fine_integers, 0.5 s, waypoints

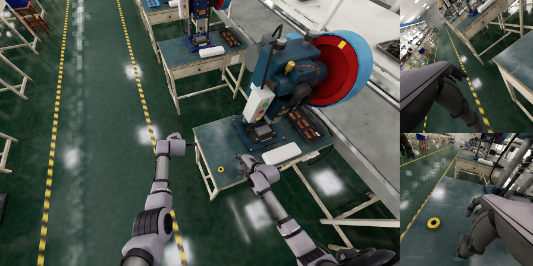R 390 -320 66, 8 33 -94, 96 -29 -2, 26, tips 16 18 108, 23 74 110, 5 44 74, -11 40 66, -27 38 60. L 621 -43 99, 0 0 -100, -100 0 0, 96, tips 15 12 123, 26 -105 124, 5 -106 125, -16 -106 122, -40 -102 103. Camera 221 -23 923, 46 -17 -87, -35 -94 0
39046,-31961,6552,-23283,-17202,-3852,2623,1552,1790,10816,2341,7446,10981,500,4381,7417,-1132,4032,6622,-2704,3760,5955,62083,-4334,9859,-22213,22214,7,9600,1501,1196,12309,2592,-10541,12444,500,-10617,12530,-1612,-10633,12168,-3972,-10201,10319

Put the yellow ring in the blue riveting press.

41387,-23697,1836,-23338,-14568,-5625,2583,1543,1787,10788,2353,7487,10929,500,4383,7469,-1122,4033,6612,-2683,3800,5983,62099,-4308,9859,-22213,22215,-1,9600,1500,1195,12309,2592,-10541,12444,500,-10617,12530,-1611,-10633,12168,-3972,-10201,10319
